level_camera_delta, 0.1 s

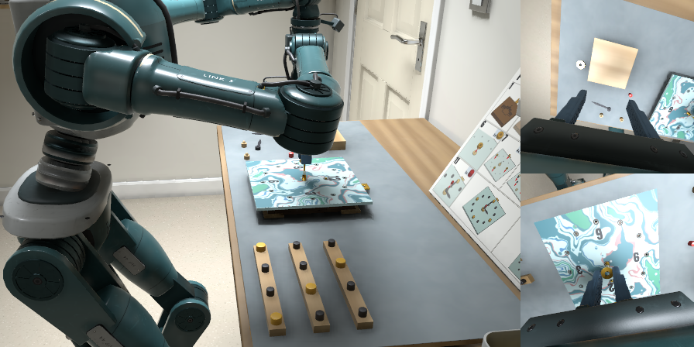R 90 402 979, 1 100 1, -11 -1 99, 20. L 106 328 1273, 0 100 1, 12 1 -99, 70. Base. Camera 498, 0 41 91, 100 0 0

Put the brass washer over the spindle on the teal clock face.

R500502500500500500495 B500500500
